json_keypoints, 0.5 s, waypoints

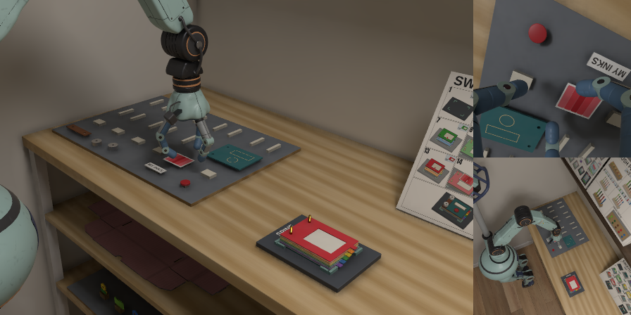R 436 -51 54, 0 -5 -100, 6 100 -5, 62, tips 0 -39 141, 34 19 141, -34 20 141. Base. Camera -264 -878 580, 64 62 -44, 70 -71 2
{"arm": {"points": [436.2, -45.8, 174.0, 433.8, -92.4, 56.1, 439.1, -10.5, 52.2], "thumb": [0.0, -39.2, 141.0], "index": [33.6, 19.3, 141.0], "middle": [-33.9, 19.9, 141.3]}, "base": [0.0, 0.0, 0.000]}

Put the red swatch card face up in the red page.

{"arm": {"points": [442.0, -13.4, 171.3, 441.7, -59.5, 53.1, 443.1, 22.7, 49.7], "thumb": [0.0, -38.6, 141.3], "index": [34.0, 19.9, 140.9], "middle": [-34.1, 19.9, 141.2]}}
